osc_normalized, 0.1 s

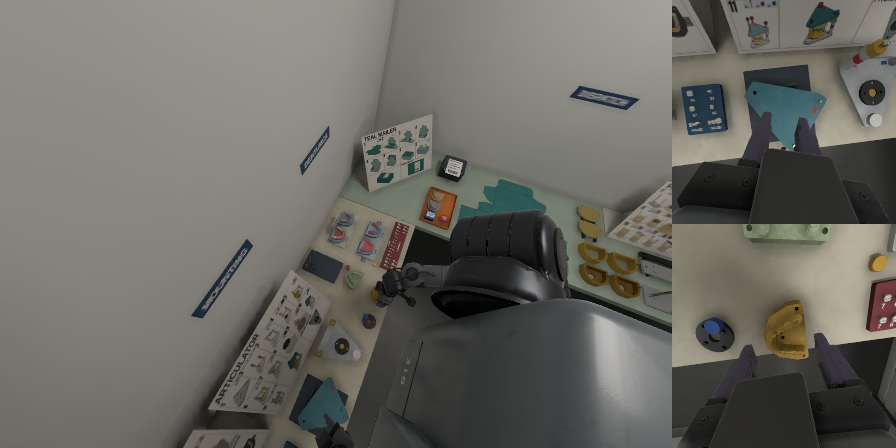R 94 -308 65, 0 0 -100, 4 -100 0, 75. L 129 148 146, 41 -11 -91, -26 -96 0, 32. Base. Camera 188 -58 1019, 21 -43 -88, -90 -43 0

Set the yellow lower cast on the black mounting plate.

[0.005, -0.004, -0.046, 0.000, 0.000, 0.000, -0.59, 0.000, 0.000, 0.000, 0.000, 0.000, 0.000, 0.32, 0.000, 0.000, 0.000]
